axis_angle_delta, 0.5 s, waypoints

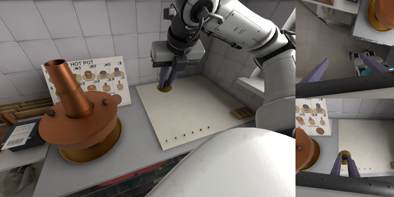R 376 -338 1138, 36 -22 -91, -51 -86 0, 20. L 331 290 1129, 0 0 -100, 0 -100 0, 128. Base. Head -40 40. Camera 136 -54 1367, 59 -49 -64, -64 -77 0

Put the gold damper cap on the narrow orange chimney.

right position: 8.9 14.6 9.5; rotation: 0.03 -0.01 1.00 13.5; gripper: 0.0
left position: 0.0 0.0 0.0; rotation: -0.96 0.28 0.09 0.1
base: 0.0 0.0 0.0
